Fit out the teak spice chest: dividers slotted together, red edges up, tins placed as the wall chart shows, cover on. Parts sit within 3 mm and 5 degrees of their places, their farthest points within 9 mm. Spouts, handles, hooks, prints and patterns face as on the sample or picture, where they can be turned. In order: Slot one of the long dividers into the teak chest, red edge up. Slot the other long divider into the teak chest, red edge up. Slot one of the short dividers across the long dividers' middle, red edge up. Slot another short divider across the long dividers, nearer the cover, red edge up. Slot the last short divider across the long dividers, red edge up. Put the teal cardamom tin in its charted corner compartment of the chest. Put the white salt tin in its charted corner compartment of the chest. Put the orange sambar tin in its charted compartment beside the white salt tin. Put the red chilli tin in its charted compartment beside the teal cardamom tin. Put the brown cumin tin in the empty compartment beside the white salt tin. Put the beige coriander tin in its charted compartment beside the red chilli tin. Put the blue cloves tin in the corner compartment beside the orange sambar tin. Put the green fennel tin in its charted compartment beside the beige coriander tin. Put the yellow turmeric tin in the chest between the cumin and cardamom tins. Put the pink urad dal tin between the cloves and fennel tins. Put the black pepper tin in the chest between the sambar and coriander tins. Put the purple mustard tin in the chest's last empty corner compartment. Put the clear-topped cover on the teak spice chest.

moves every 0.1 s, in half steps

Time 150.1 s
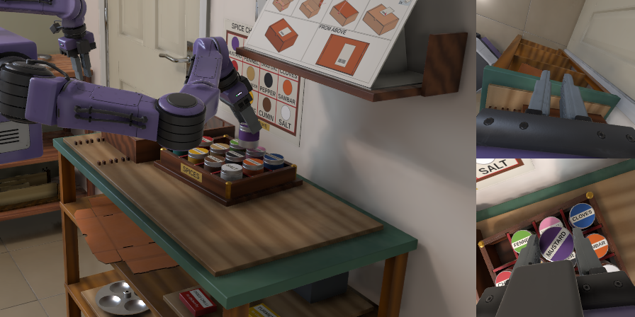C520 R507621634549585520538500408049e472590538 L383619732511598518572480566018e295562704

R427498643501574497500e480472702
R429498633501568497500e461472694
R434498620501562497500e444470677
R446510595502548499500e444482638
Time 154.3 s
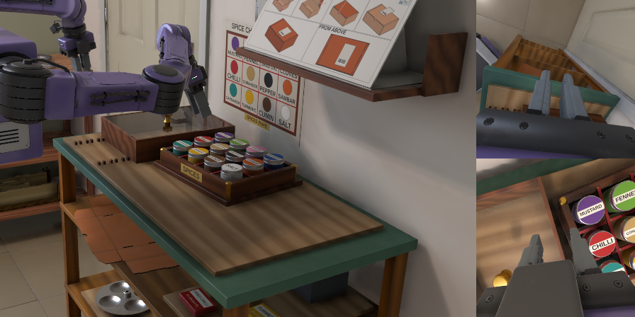C520 R474627676534593511551491415042e458588586 L383619732511598517572480566018e295562704

R379500586495380522500e467518539
R387500580499386518500e466522535
R401498572504398514500e467520533
R420500556506418508500
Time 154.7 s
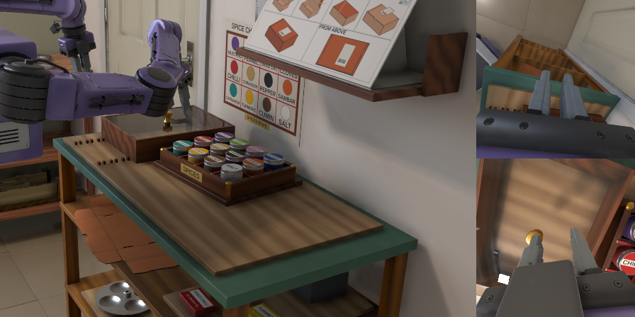C520 R457627688514596525591498459042e452591592 L382619732511598517572480566018e295562704

R442498542509440505500
R463500526505462502500
hold
hold
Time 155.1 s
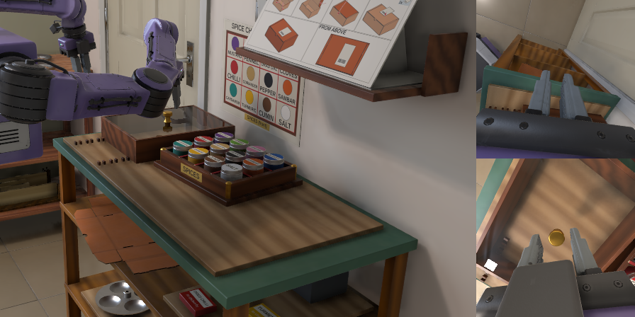C520 R451627693507595530598500479042e450592594 L383619732511598517572480566018e295563704

hold
hold
hold
R502512499
R502526499
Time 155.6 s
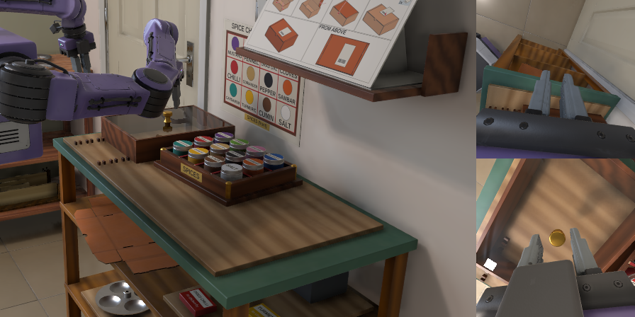C520 R451628693506595530598500479042e450592594 L382619732511598517572480566018e295563704

R502540499
R502546499
R499542498e499526492
R499534498
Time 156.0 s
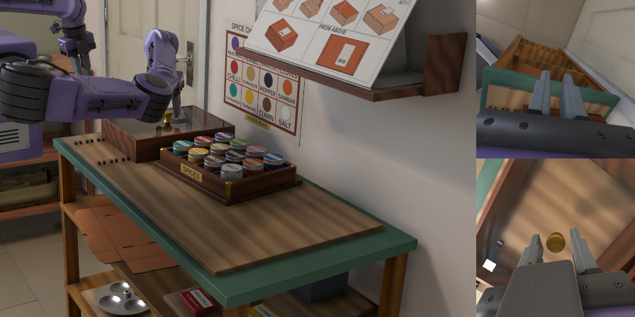C520 R451634693507595530598500479042e450595593 L383619732511598517572480566018e295563704

hold
R500510500502500499472
hold
hold
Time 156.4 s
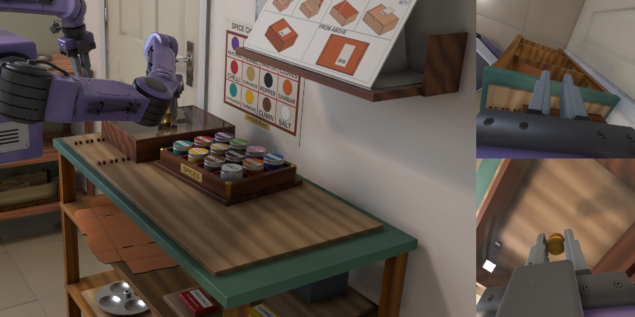C520 R451636693507595530598500479026e450597593 L382619732511598517572480566018e295562704

R500502500500500500500
R500500500
R500494500
R500482500
R500460500
R500434500
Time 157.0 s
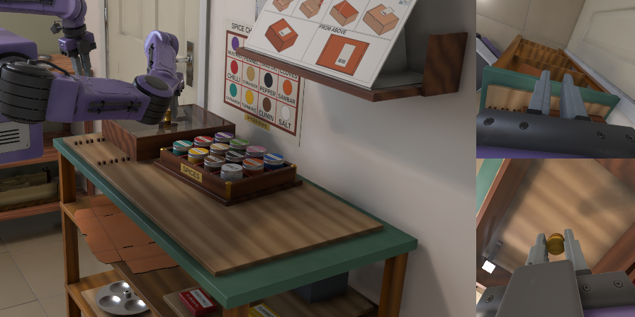C520 R451634693506595530598500479026e450596593 L383619733511598517572480566018e295563704

R499416498e501462508
R498404496e500460509
R505414491502504499500
R512430483502510499500
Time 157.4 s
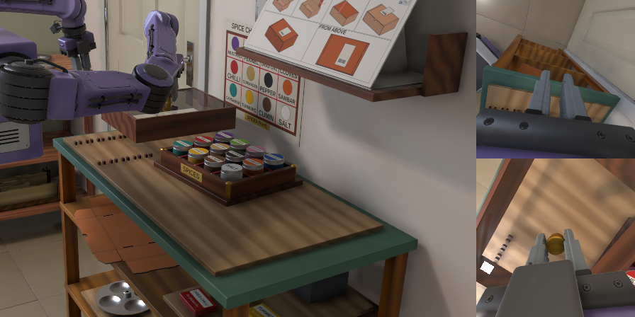C520 R451620692507595530598500478026e450590594 L383619732511598517572480566018e295563704

R526456466502522499500
R538474448500536500500
R555488427500550500500e549500443
R568494408500562500500e555502429
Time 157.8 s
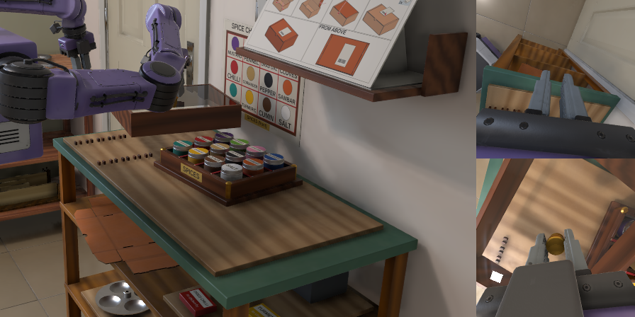C520 R457616684513595528591500459026e455587589 L383619732511598517572480566018e295563704

R579498394500572500500e558500419
R586498384500578500500e556492415
R588498379500582500500e552486411
R590498378500582500500e546480409
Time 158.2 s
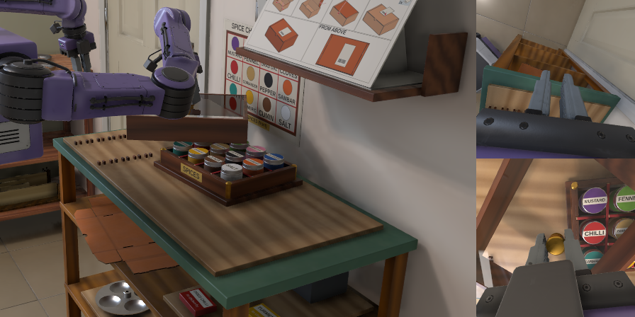C520 R470617667524595521566500425026e464587577 L383619732511598517572480566018e295563704

R589496376500582500500e540476409
R590496378498582501500e533476413
R588496379498582501500e527472420
R583496383498580501500e522476424
